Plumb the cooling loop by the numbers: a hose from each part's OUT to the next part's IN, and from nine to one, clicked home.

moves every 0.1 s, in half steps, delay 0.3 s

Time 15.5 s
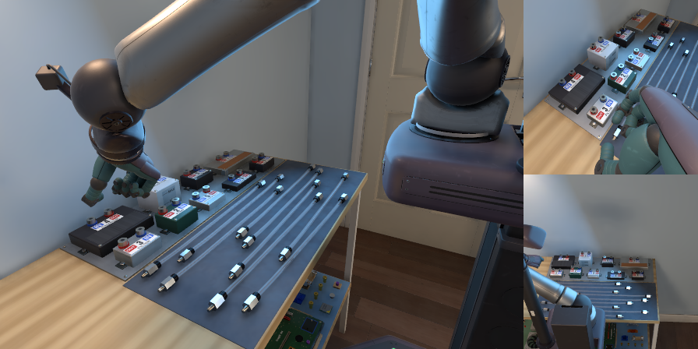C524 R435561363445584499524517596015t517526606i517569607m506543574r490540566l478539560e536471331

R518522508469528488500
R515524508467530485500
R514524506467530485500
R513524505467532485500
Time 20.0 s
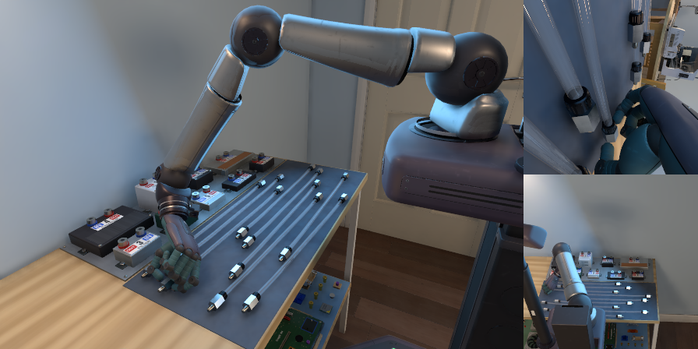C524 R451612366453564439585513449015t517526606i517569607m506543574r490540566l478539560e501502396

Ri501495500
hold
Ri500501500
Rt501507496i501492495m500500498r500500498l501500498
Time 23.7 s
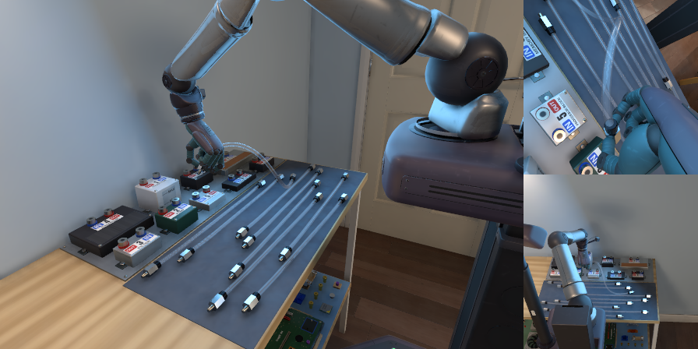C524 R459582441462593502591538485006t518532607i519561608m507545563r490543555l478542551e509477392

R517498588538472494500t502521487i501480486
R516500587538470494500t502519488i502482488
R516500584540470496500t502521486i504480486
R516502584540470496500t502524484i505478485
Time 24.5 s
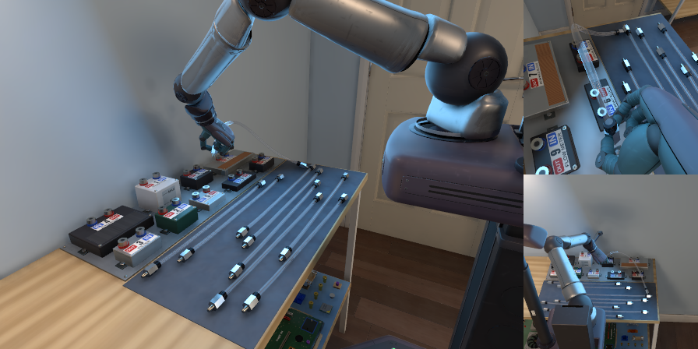C524 R463581473463587532591527532006t520532607i518561608m507545563r490543555l478542551e505484385

R517508585537468498500
R517510588535468500500
R517510591534468501500
R518512598532468502500
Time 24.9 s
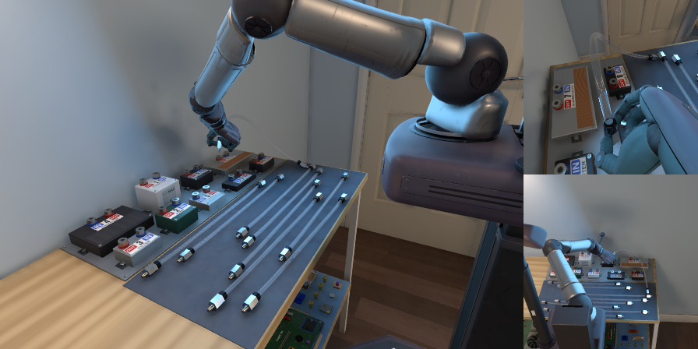C524 R465582488457580542583516553006t520532607i518561608m507545563r490543555l478542551e503491384

R519518611524478502500
R519526622
R514534626
R510542619
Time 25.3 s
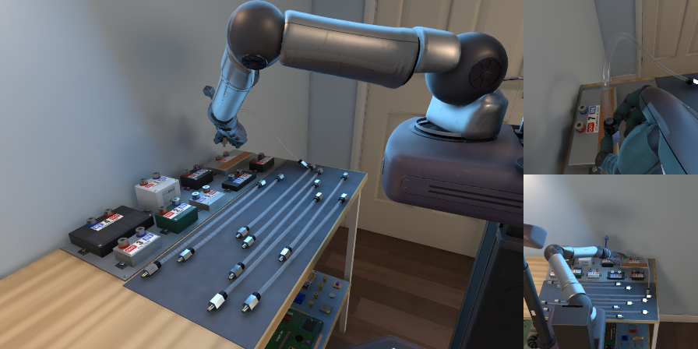C524 R467583503449571548571503570005t520533607i518561608m507545563r490543555l478542551e500503385

R503548593
R498548565
R497534535
Rt499523483i505478485
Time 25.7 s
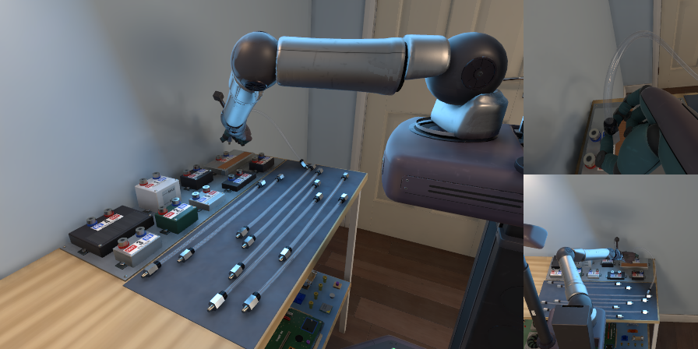C524 R469589524446568550567500574005t520533607i518561608m507545563r490543555l478542551e500513402

Rt499519487i504481488m500500499r499500499
Rt498515490i503485491m500501498r499501498l500501499
Rt497511493i502489494r499501499
hold
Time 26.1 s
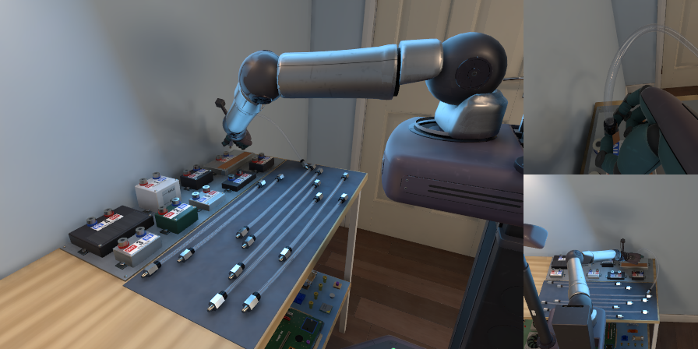C524 R468595533446568550567500574005t520533607i518561608m507545563r490543555l478542551e502520411

Rt500510493m500499501r500500501l500499501
hold
hold
hold
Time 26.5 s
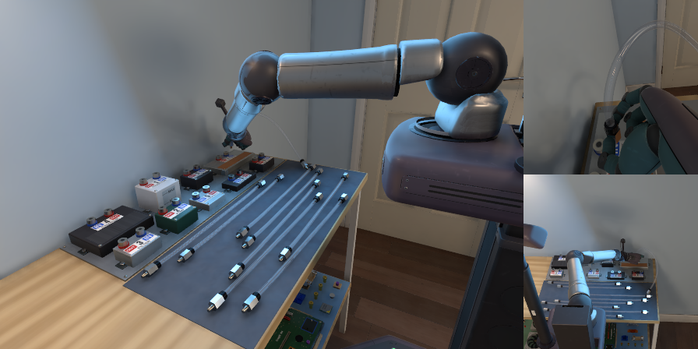C524 R468595533446568550567500574006t517533606i518561608m507546561r489544555l478543550e502520411

hold
R491502508500500494500
R480508519499500490500
R472512526498500486500
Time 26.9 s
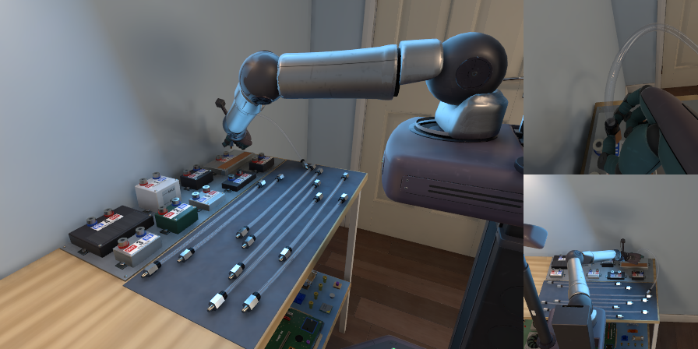C524 R468595533446568550567500574006t517533606i518561608m507545562r490544555l477542551e502520411

R472512526498500486500
R480510519498500489500
R488510511
R494508505500500497500
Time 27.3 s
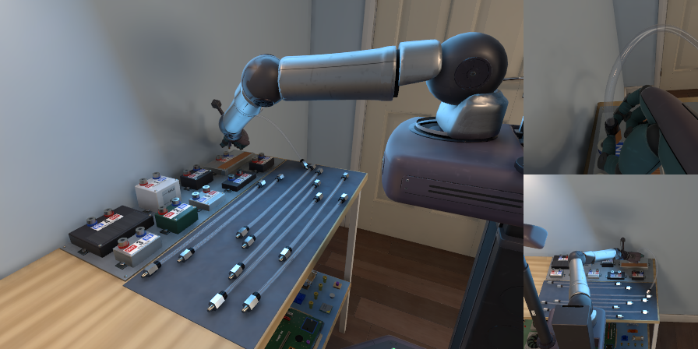C524 R465597535449570549567497574006t517533606i518561608m507545562r490544555l477542551e504523415

hold
hold
hold
hold
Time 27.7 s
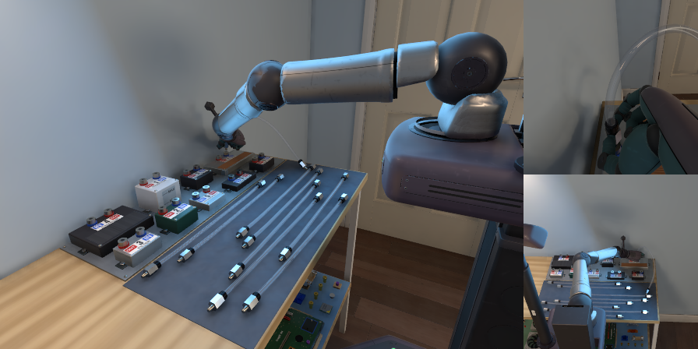C524 R463599538453574549567494574006t517533606i518561608m507545562r490544555l477542551e506526420

hold
hold
R503498497
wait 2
Rt500510495i502487493r500499500l501500500
hold
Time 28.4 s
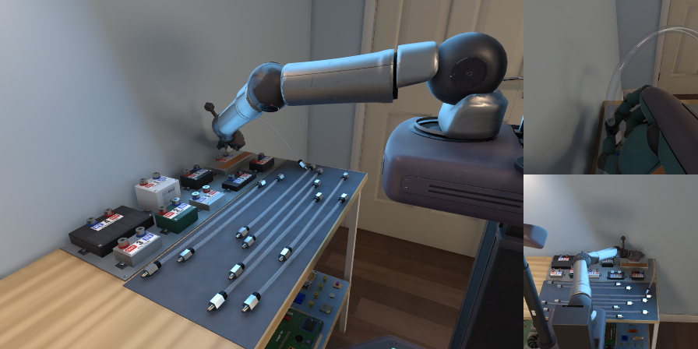C524 R462599538453573549567494574006t517533606i518561608m507545562r490544555l477542551e506526420

hold
hold
hold
R500500500
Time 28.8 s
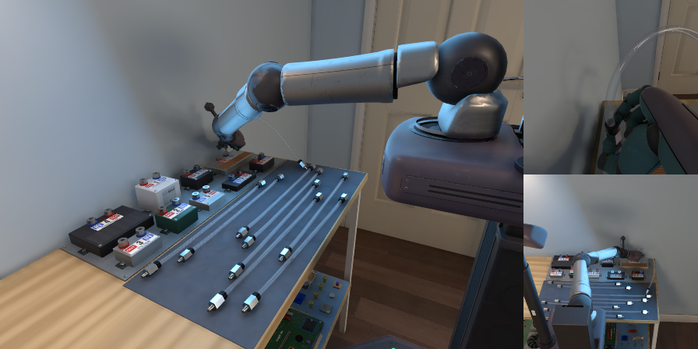C524 R463599538453573549567494574006t517532606i518561608m507545562r490543556l478542551e506526419

R500502500
R500508500
R501512499
R501510499
hold
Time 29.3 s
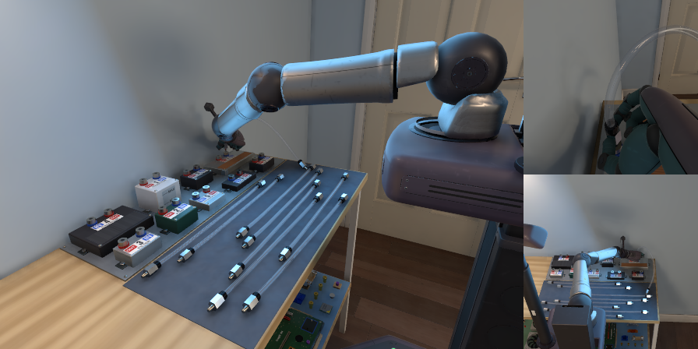C524 R462599538453573549567494574006t517532607i518561608m507545562r490543556l478542551e506527420

hold
Rt501514492i503486491m500500501
R501502499t502518489i504482488
R501506499t502520488i504480487
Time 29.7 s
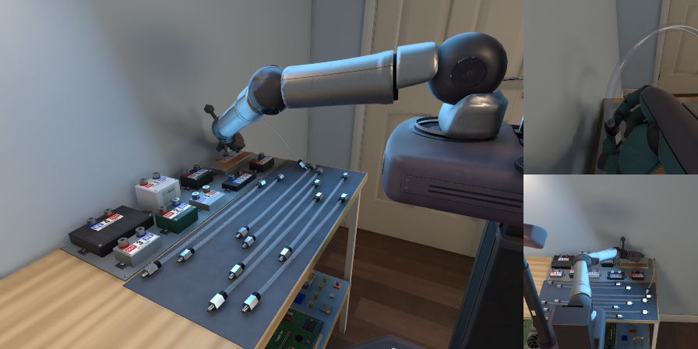C524 R462601538453573549567494574006t517532607i518561608m507545562r490543556l478542551e506528420

R501512499t503522486i505478485
R503516500t503525484i505476483
R501518501i505476482
hold
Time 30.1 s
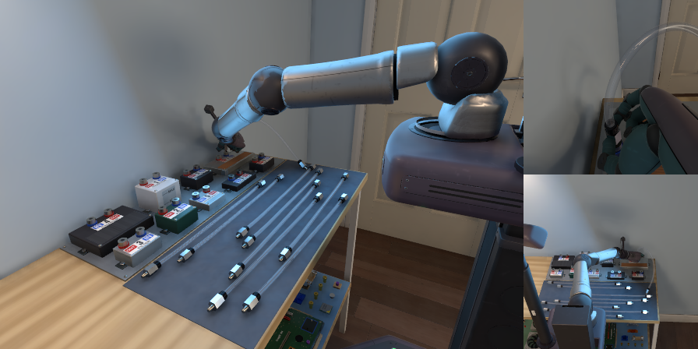C524 R462601538453573549567494574006t517532606i518561608m507545563r490543556l478542551e506528420

hold
R503512500
hold
hold
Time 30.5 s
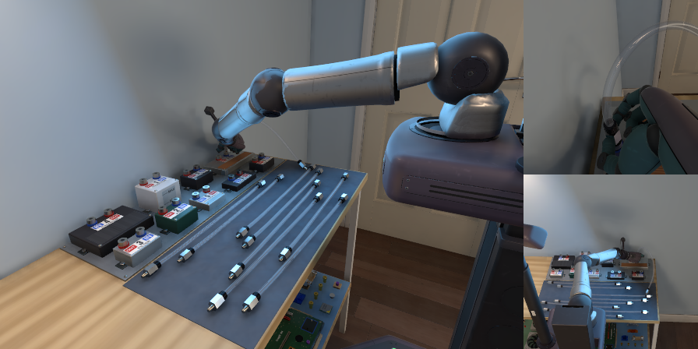C524 R462602538453573549567494574006t518532606i518561608m507545563r490543556l478542551e507530421

R501506499t501519488i504481488
R503500500t500507497i501493497
Rt500499500i500501500
R503496500t500496501i500503500
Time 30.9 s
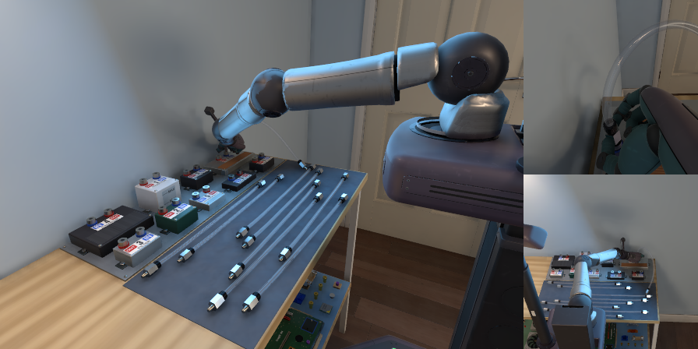C524 R462602538453573549567494574006t518532606i518561607m507545563r490543556l478542551e507530421

R503482500493502498500t500494501i500505500
R504464502487502495500t499494501i499506500m500499505r500498504l501498504
R503450503480502494500t499498499i499504500m500499506r500499504l500499503
R503450503480502494500i499501500m500500506r500498507l501498506
